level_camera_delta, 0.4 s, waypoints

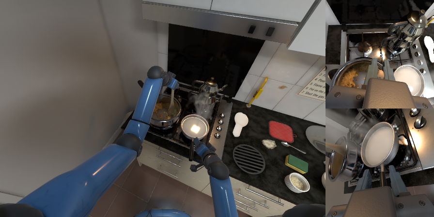R 197 710 355, -8 57 82, 76 56 -32, 42. L 71 546 633, 45 72 53, 77 0 -64, 14. Base. Head 0 50. Camera 911, 0 77 64, 100 0 0

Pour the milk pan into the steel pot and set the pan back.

R500500500 L446500547500500500487 B500500500 E501500
